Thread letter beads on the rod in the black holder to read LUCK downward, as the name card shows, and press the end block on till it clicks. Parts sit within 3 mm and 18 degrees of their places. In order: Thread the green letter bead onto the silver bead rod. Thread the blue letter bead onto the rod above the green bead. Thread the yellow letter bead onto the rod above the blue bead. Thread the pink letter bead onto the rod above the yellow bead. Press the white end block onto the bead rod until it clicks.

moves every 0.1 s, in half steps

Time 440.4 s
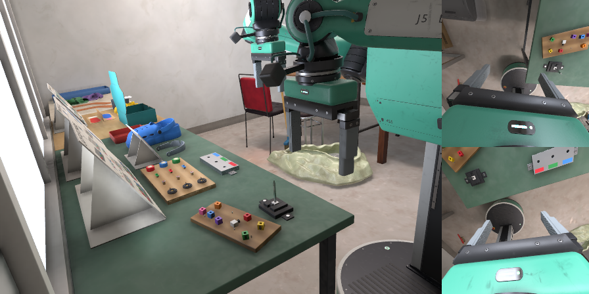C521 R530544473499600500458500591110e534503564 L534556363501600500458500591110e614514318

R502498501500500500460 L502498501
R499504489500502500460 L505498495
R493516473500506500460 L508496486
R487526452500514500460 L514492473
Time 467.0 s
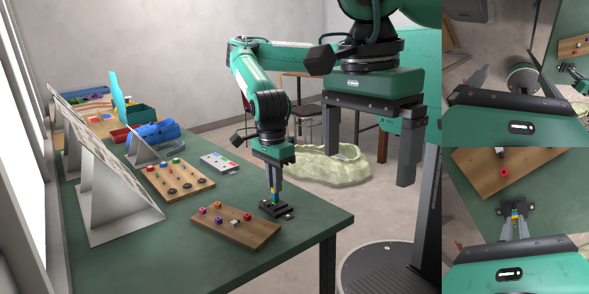C521 R522598421500600500450500586013e515520511 L544550343501600500458500591110e628515311

R501500502
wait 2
R501500502500500500510
R501500502500500500509
hold
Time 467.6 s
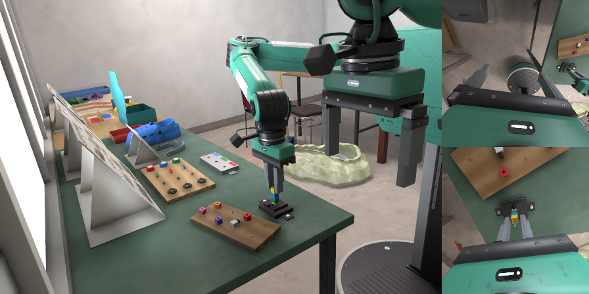C521 R522598421500600500450500586022e515520511 L544550343501600500458500591110e628515311

hold
R502486501
R502468501
R491454502500502500500
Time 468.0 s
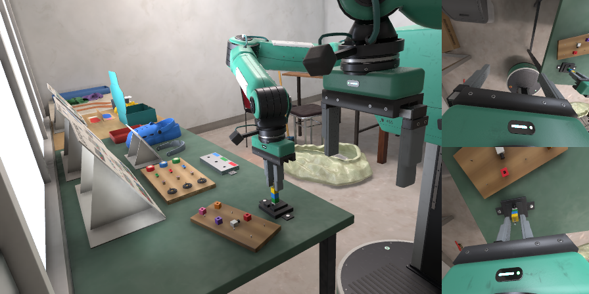C521 R522595421500600500450500586022e515518511 L543550343501600500458500591110e628515311

R477448502500508500500
R452456499500524500500
R425480499500546500500e502492494
R407502498500566500500
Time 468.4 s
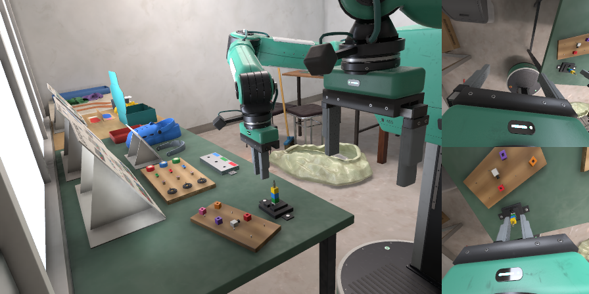C521 R512587421500600500467500594022e516515512 L544550343501600500458500591110e628515311

R402512499500578500500
R404520500500584500500
R406526500499584502500
R415530499499574502500
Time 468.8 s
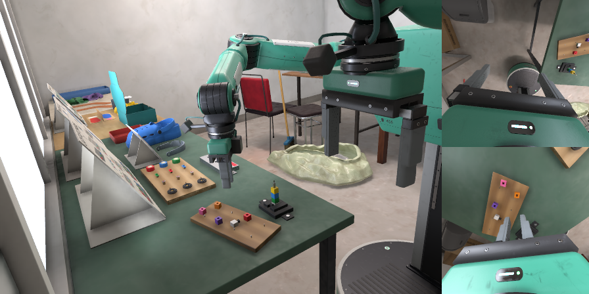C521 R491591420501600500527500596022e515519508 L543550343501600500458500591110e628515311

R425534499499560502500e498524464
R439534501499546502500
R454534499499530502500
R470532502499516502500
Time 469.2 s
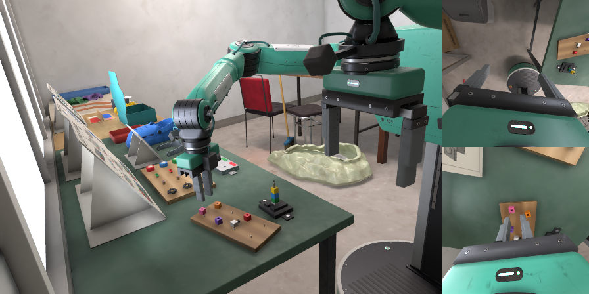C521 R477599420501600500560500580022e515524502 L544550343501600500458500591110e628514311

R485526502
R496518501
R499510502
hold
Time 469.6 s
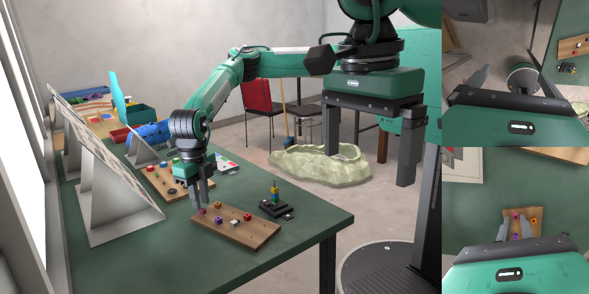C521 R475603420500600500561500579022e515526501 L544550343501600500458500591110e628514311

R501500502
hold
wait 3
R502506501
R502512501500498500500
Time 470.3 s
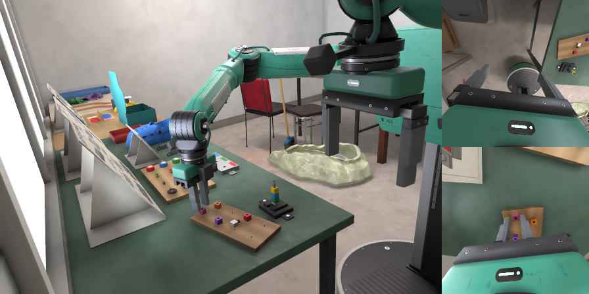C521 R475605420500600500561500579022e515527501 L544550343501600500458500591110e628514311

R504516501
R504514501
R502512501
R501508502
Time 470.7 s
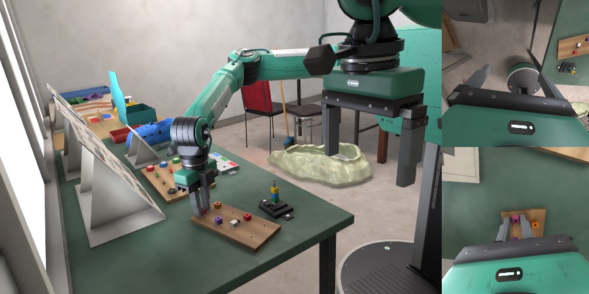C521 R475608419500600500561500579022e515529500 L544550343501600500458500591110e628514311

hold
hold
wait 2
R502498501500500500478
hold
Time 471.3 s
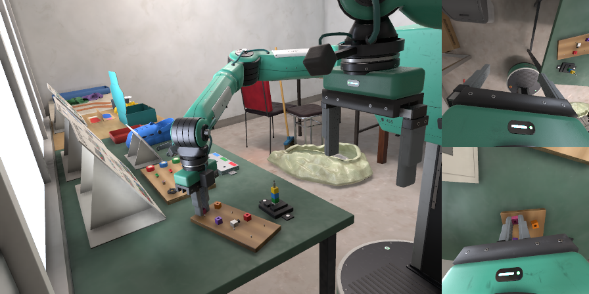C521 R475608419500600500561500579013e514529500 L544550343501600500458500591110e628514311

R501498502
hold
R501496502
R504480501
R510464501500502500500
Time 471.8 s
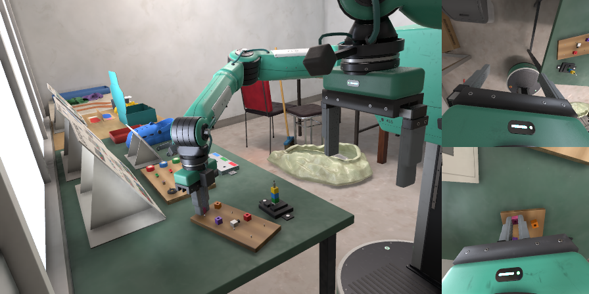C521 R475607419500600500561500579013e515528501 L543550343501600500458500591110e628514311

R527452501500506500500
R545450504500510500500
R563448505500514500500
R576448505501520498500e506456516
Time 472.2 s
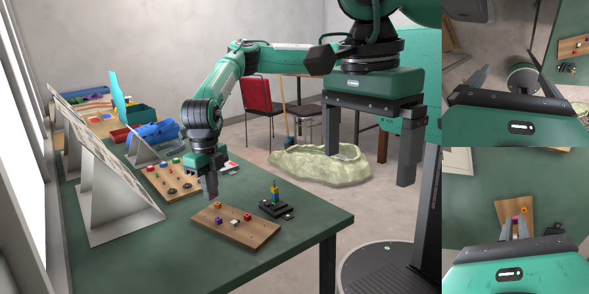C521 R484596420499600500566501575013e515521505 L544550343501600500458500591110e628514311

R584450503501524498500
R587454502501526498500
R586460504501526498500
R586466504501524498500
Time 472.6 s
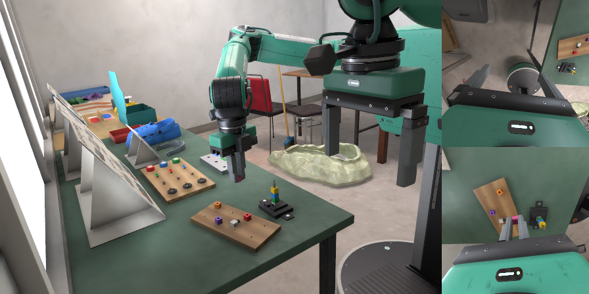C521 R502587420500600500579500561013e517511510 L544550343501600500458500591110e628515311

R580474504500520500500
R572482504500514500500e508474500
R560492502501510498500
R549502502501506498500
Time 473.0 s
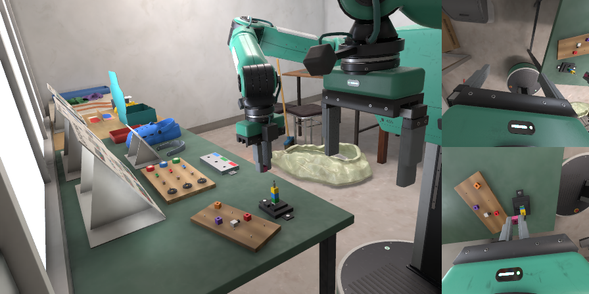C521 R518583421500600500586500551013e519505511 L544550343501600500458500591110e628515311

R530512502
R516516502
R506512502
R502504501
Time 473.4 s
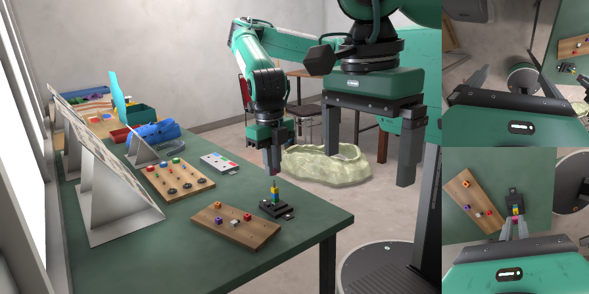C521 R522586421500600501586500551013e518506510 L543550343501600500458500591110e628515311

R501500502
hold
hold
hold
hold
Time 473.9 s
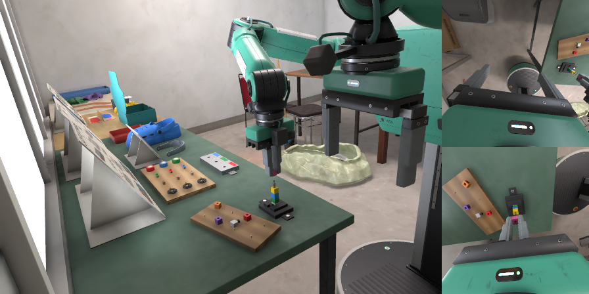C521 R522586421500600500586500551013e518506510 L544550343501600500458500591110e628515311

R502508501
R504516501
R504518501
R501516502
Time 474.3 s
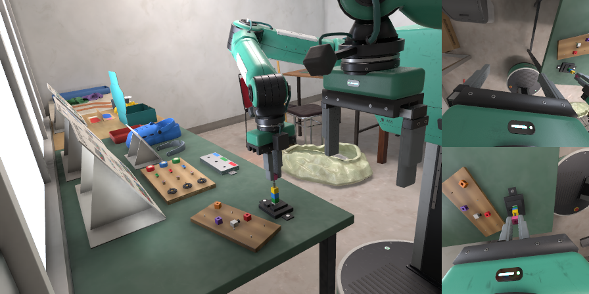C521 R522590421500600500586500551013e518507509 L544550343501600500458500591110e628515311

R501516502
R501516502
R501516502
R501516502
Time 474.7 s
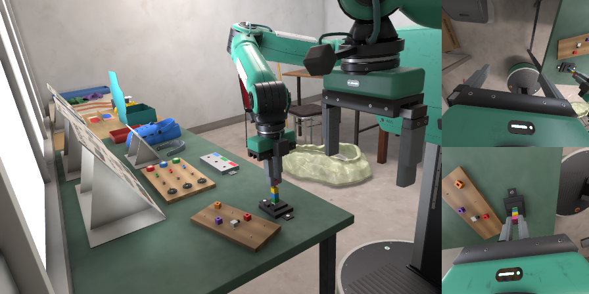C521 R522594421500600500586500551013e517510509 L544550343501600500458500591110e628515311

R501512502
R501508502
hold
hold
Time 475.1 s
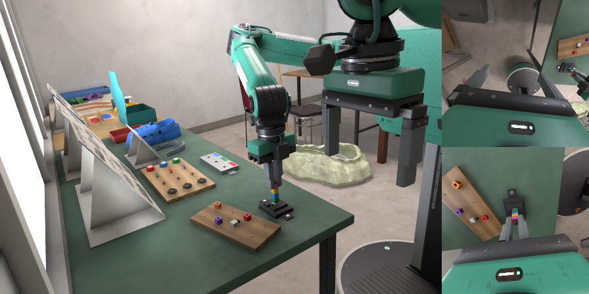C521 R522595421500600500586500551013e517511508 L544550343501600500458500591110e628515311

hold
R501498502500502500510
R501498502500502500509
R502496501
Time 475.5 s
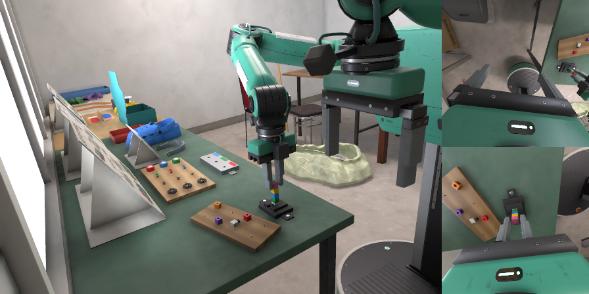C521 R522595421500600500587500550022e517511508 L544550343501600500458500591110e628515311

R502480501
R498462499500502500500
R479458488500522500500e507480491
R455466475500548500500e507484475
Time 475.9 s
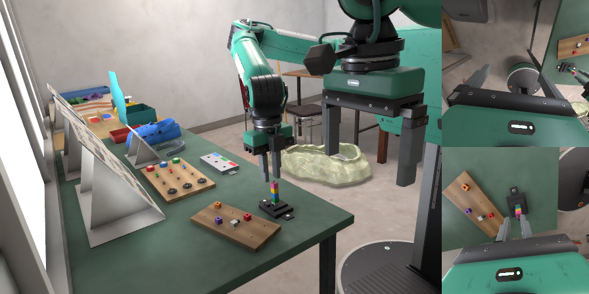C521 R519588419500600500592500539022e518507508 L544550343501600500458500591110e628515311

R445486466500570500500e504496464
R445506466500586500500e502506457
R449516469499592502500e502510457
R452522472499592502500e504510455
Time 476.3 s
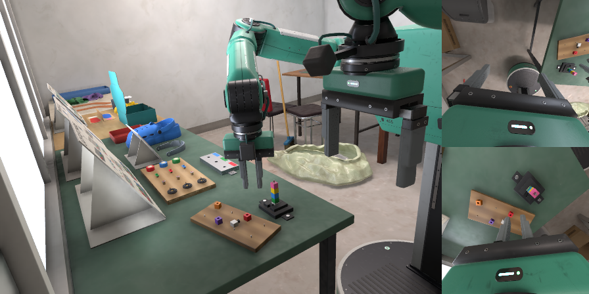C521 R507590411500600500597500476022e519507500 L543550343501600500458500591110e628514311

R454528472499592502500e503518453
R454532472499588502500e502526451
R457536475499570502500e501532454
R466540480500550500500e501534461
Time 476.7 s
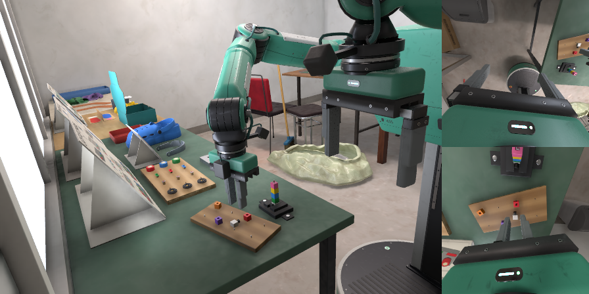C521 R497598405500600501567500426022e520511491 L544550343501600500458500591110e628515311

R480534488499526502500
R492528498499508502500
R499516502
R501506502
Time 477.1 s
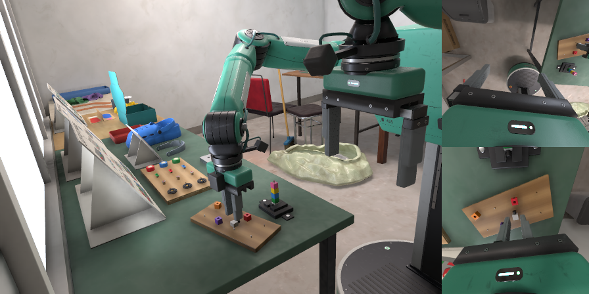C521 R495603404500600500561500421022e520515487 L544550343501600500458500591110e628514311

hold
hold
R501498502
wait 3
R501508502
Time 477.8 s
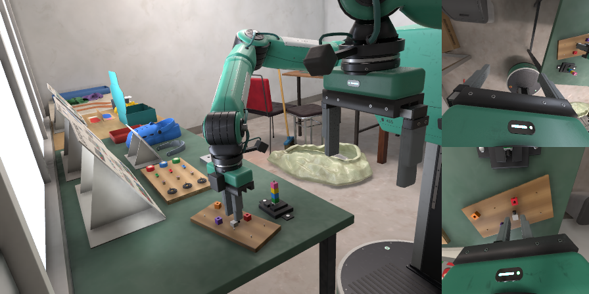C521 R495603404500600500561500421022e520516487 L544550343501600500458500591110e628514311

R499516504
R499518504
R501516502
R501514502
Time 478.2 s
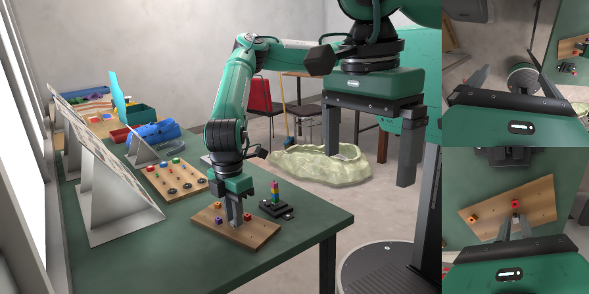C521 R495608404500600500561500421022e519518487 L544550343501600500458500591110e628514311

R501510502
R501506502
hold
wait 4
R499496504
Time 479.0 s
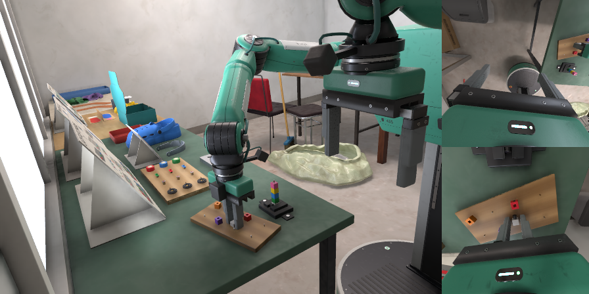C521 R495609404500600500561500421022e519519486 L544550343501600500458500591110e628514311

hold
R501496502
hold
hold
R501498502500500500478
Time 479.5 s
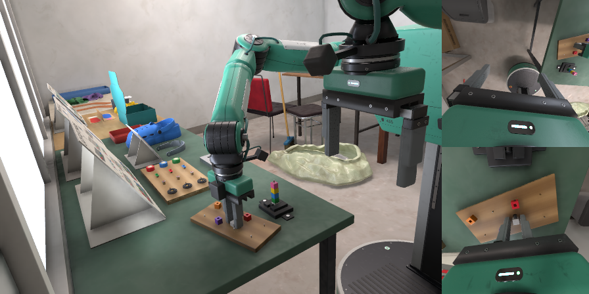C521 R495609404500600500561500421022e519519487 L544550343501600500458500591110e628514311

hold
hold
hold
R501496502
R503480503
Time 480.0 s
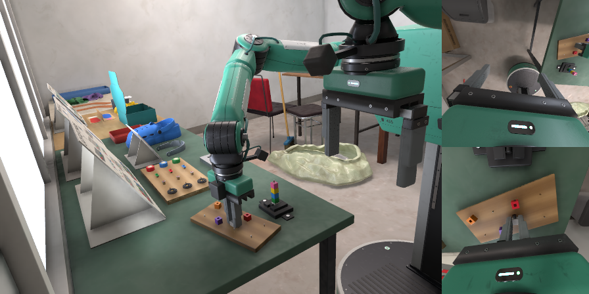C521 R495608404500600501561500421013e519519487 L544550343501600500458500591110e628514311

R507460506500492500500
R516452511498460499500
R523454515498426499500
R524460517500412500500e498488522
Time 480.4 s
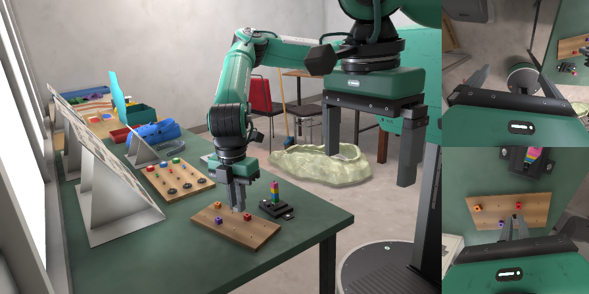C521 R498599406500600500586500450013e519514491 L544550343501600500458500591110e628514311

R522468517500410500500e498492516
R521472514500410500500
R521474514500410500500
R522478517500408500500
